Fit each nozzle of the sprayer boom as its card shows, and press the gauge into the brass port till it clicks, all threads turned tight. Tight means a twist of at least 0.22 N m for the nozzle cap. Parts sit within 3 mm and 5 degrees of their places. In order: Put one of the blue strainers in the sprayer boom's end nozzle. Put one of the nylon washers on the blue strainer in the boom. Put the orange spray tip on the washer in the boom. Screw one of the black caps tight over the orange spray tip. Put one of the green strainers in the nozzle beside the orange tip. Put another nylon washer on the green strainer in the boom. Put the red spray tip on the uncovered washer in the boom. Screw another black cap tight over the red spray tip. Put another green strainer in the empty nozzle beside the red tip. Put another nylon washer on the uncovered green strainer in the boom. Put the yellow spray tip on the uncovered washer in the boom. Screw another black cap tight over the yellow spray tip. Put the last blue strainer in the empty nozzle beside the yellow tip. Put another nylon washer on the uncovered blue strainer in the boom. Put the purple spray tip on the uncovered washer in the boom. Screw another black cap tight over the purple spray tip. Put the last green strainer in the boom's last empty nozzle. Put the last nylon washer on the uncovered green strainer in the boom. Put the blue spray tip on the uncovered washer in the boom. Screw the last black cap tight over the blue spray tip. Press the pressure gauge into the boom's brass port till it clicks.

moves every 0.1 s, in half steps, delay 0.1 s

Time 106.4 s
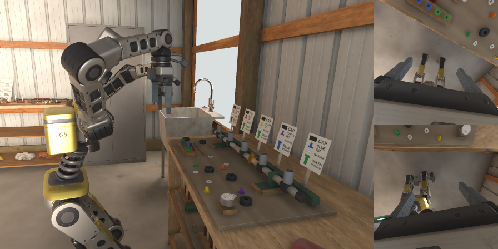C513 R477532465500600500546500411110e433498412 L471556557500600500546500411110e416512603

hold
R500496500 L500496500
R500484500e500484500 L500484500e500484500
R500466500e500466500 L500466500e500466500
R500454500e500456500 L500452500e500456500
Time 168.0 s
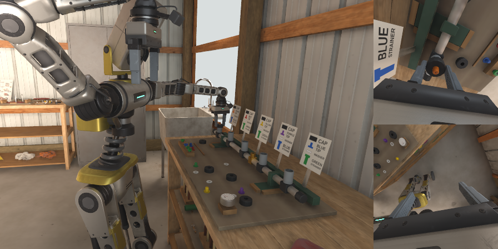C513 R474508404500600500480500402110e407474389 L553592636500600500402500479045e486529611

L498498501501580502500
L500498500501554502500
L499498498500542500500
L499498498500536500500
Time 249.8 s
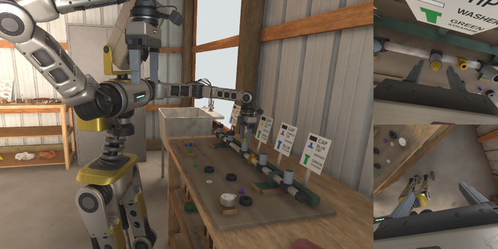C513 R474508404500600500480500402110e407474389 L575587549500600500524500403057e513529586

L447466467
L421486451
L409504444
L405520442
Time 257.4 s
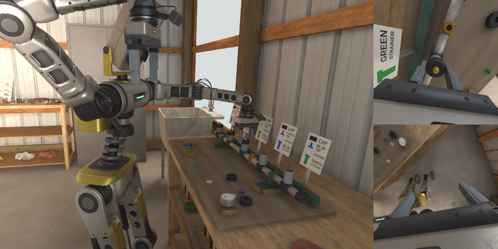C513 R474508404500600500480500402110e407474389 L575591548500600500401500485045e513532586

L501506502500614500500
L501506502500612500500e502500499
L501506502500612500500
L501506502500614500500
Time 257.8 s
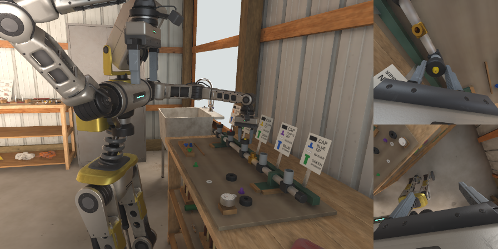C513 R474508404500600500480500402110e407474389 L575591548500600500422500563045e513532586

L503506500500614500500e500498500
L503506500500612500500
L503506500500612500500
L503506500500606500500
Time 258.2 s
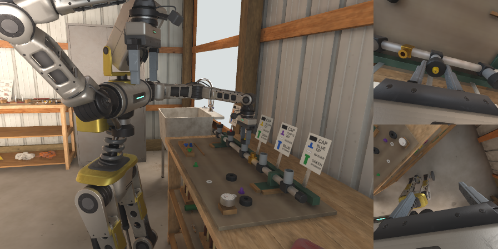C513 R474508404500600500480500402110e407474390 L574591549500600500493500600045e513532586

L503506500500568500500
L503504500500526500500
hold
hold
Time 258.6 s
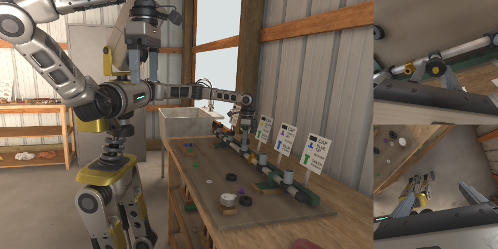C513 R474508404500600500480500402110e407474390 L574591549500600500533500594045e513532586

L500502500
hold
hold
hold
L500500500
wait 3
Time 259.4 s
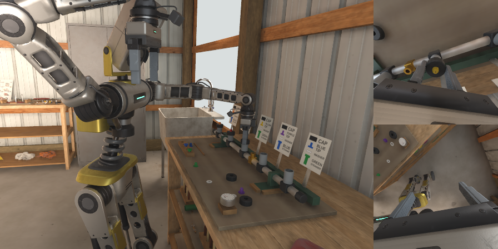C513 R474508404500600500480500402110e407474390 L574591549500600500533500594045e513532586

L500500500500492500512
L502502499500456500500
L503504500500418500500
L503504500500398500500
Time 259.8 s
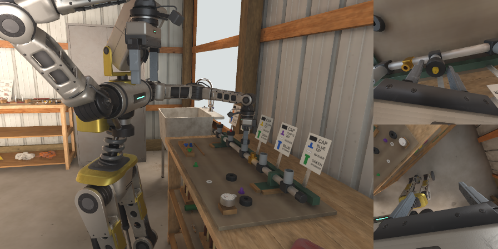C513 R474508404500600500480500402110e407474390 L575591549500600500502500600057e513533586

L500502500500392500500e502500499
L500500500500392500500
L500500500500392500500
L498502501500392500500
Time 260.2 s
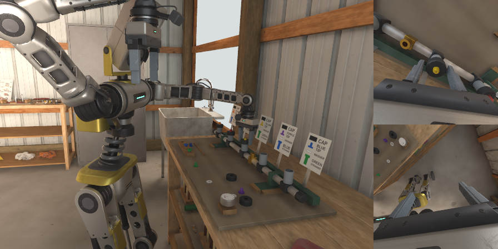C513 R474508404500600500480500402110e407474390 L575592549500600500430500572057e513533586

L500500500500394500500e502498499
L500498500500394500500
L500500500500392500500
L500502500501392502500e500496500
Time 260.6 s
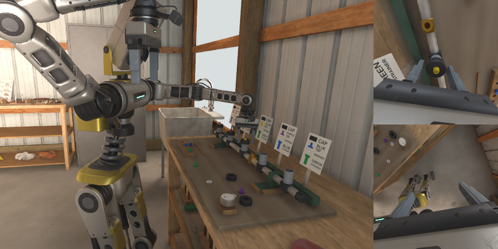C513 R474508404500600500480500402110e407474389 L575592549500600500400500500057e513534586

L500500500501392502500
L500498500500392500500
L500498500500394500500
L500502500500394500500
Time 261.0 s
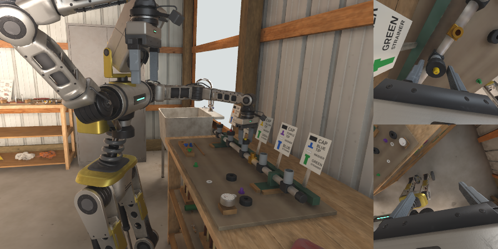C513 R474508404500600500480500402110e407475390 L575592549500600500430500429057e513533586

L502500499500392500500
L500500500500392500500e497494502
L500500500500392500500
L500500500500392500500
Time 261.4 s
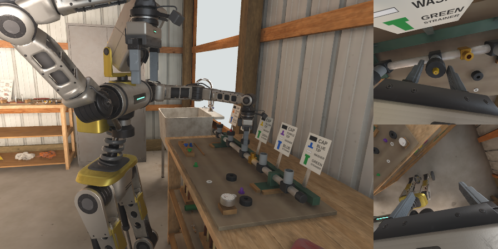C513 R474508404500600500480500402110e407474390 L575591548500600500502500400057e513533586

L498502501500394500500
L500500500500394500500
L500500500500392500500e502498499
L500500500500392500500
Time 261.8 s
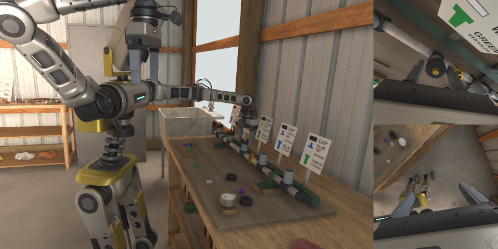C513 R474508404500600500480500402110e407474390 L575592549500600500573500431057e513534586

L500500500500392500500
L500500500500392500500
L500500500500394500500e502500499
L500500500500394500500
